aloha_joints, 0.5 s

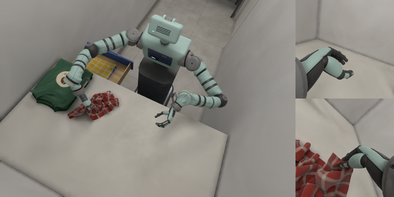R joints 90 59 -48 64 128 -87 -10, 682 -231 951, 3 4 -100, 53 84 5, 0, tips 12 38 105, 18 44 106, 4 43 106. L joints 58 72 -25 127 57 -69 143, 597 172 1013, 48 -75 -44, -85 -53 -4, 30, tips 13 -19 104, 18 -61 105, 3 -62 105. Torso joints 134. Base. Camera 937 171 1898, -44 -11 -89, -42 90 10
[1.016, 1.254, -0.440, 2.214, 0.992, -1.200, 2.500, 0.37, 0.013, -0.019, 0.104, 0.018, -0.061, 0.105, 0.003, -0.062, 0.105, 1.568, 1.030, -0.831, 1.111, 2.240, -1.519, -0.175, 0.00, 0.012, 0.038, 0.105, 0.018, 0.044, 0.106, 0.004, 0.043, 0.106, 0.134, 0.000, 0.000, 0.000]

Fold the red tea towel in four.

[1.121, 1.273, -0.512, 2.229, 0.986, -1.173, 2.211, 0.37, 0.013, -0.018, 0.104, 0.018, -0.061, 0.105, 0.003, -0.060, 0.105, 1.615, 1.000, -0.826, 1.055, 2.297, -1.607, -0.206, 0.00, 0.019, 0.079, 0.080, 0.015, 0.017, 0.090, 0.004, 0.029, 0.097, 0.134, 0.000, 0.000, 0.000]
